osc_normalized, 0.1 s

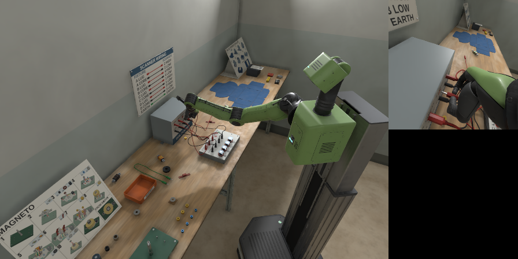R 539 -559 139, 36 -4 -93, -63 -75 -21, 0, tips 18 35 107, 19 55 109, 6 45 62, -11 43 55. Base. Camera 645 751 1059, -9 -79 -61, -99 12 -1

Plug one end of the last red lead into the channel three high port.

[0.006, -0.003, -0.002, 0.000, 0.000, 0.000, 1.00, 0.000, 0.000, 0.000, 0.000, 0.000, 0.000, 0.000, 0.000, 0.000, 0.000, 0.000, 0.000, 0.000, 0.000, 0.000]
